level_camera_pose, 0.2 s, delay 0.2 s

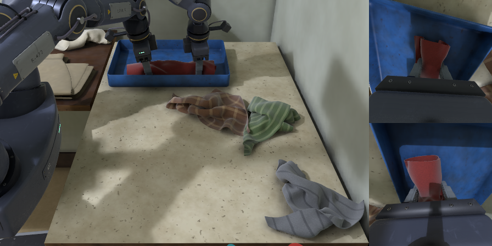R -116 584 1098, 15 97 19, -13 -17 98, 56. L 42 588 1112, 0 98 21, 16 21 -97, 40. Base. Camera 611, 0 59 81, 100 0 0
R471646525515597519487483598056 L511647528500598521516521403040 B500500500

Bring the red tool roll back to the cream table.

R471646525516597519487483598042 L511647528500598520516520403035
